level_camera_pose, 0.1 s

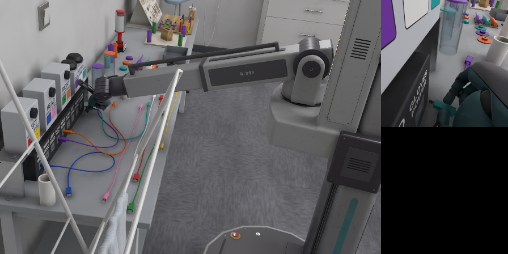R -337 859 1638, -48 87 12, 23 -1 97, 0, tips 18 37 103, 19 58 104, 7 33 70, -8 29 64, -17 31 56. Base. Camera 874, 5 48 88, 99 -10 0
R416715660452587512523499597000t500500500i500500500m500500500r500500500l500500500 B500500500

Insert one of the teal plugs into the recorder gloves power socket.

Rt501505496i501493496r499500499l501500501
